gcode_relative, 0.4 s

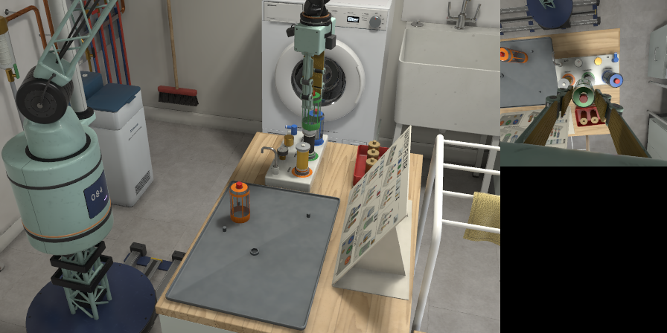R 768 304 273, 1 -1 -100, 22 97 0, 56. Base. Camera 1035 -1215 1035, -25 79 -55, 96 29 -2

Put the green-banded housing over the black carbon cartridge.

G91 G1 X-4.7 Y18.3 Z-16.4 A-0.2 B0.1 C13.7 S47.9
